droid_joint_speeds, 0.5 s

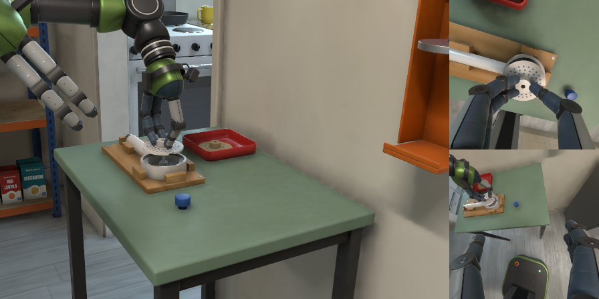R joints -9 -25 128 54 -76 67, 404 -55 1092, 57 29 -77, 31 -94 -13, 126, tips 0 -75 146, 12 74 147, -12 74 147. L joints 6 13 74 37 -74 104, 571 214 932, 0 2 -100, 46 -89 -2, 14, tips 0 17 144, 12 -15 146, -12 -14 145. Torso joints 830. Base. Camera 440 -747 1256, 24 91 -33, 97 -24 3

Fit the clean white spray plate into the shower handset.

[0.00, 0.00, 0.00, 0.00, 0.00, 0.00, 0.00, 0.000, 0.000, 0.000, 0.000, 0.000, 0.000, 0.000, 0.000, 0.000, 0.00, 0.01, -0.02, 0.01, 0.01, -0.01, 1.00, 0.000, 0.000, 0.000, 0.000, 0.000, 0.000, 0.000, 0.000, 0.000, 0.000, 0.000, 0.000, 0.000]
